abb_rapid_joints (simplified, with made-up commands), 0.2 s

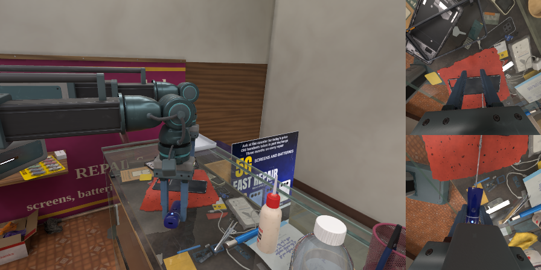R joints -36 104 148 -2 -91 -62, 579 206 39, 0 -4 -100, 99 14 0, 30. L joints 33 81 81 6 -93 -115, 524 454 40, 2 -11 -99, 99 14 0, 31. Torso joints 689. Camera 735 -211 378, -21 93 -31, 97 23 3
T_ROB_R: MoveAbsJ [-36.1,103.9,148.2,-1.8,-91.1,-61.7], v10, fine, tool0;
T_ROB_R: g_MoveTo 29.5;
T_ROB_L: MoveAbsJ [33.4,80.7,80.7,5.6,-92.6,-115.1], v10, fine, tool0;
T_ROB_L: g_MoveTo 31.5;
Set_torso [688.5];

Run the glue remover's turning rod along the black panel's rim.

T_ROB_R: MoveAbsJ [-36.0,105.0,149.3,-2.1,-91.2,-61.7], v30, fine, tool0;
T_ROB_R: g_MoveTo 23.0;
